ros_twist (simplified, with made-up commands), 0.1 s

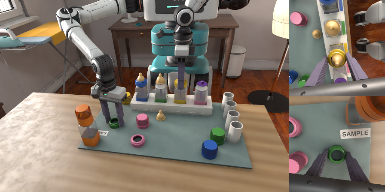R 479 -232 25, 0 0 -100, -21 -98 0, 52. L 333 27 144, 0 0 -100, -100 -2 0, 52. Base. Camera 1050 57 558, -80 -21 -56, -21 98 -7

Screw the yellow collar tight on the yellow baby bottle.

right_twist: {linear: {x: 0.000, y: 0.000, z: 0.000}, angular: {x: 0.00, y: 0.00, z: 0.00}}
right_gripper: {position: 0.042}
left_twist: {linear: {x: 0.000, y: 0.000, z: 0.000}, angular: {x: 0.00, y: -0.01, z: -1.38}}
left_gripper: {position: 0.042}
cmd_vel: {linear: {x: 0.000, y: 0.000}, angular: {z: 0.00}}
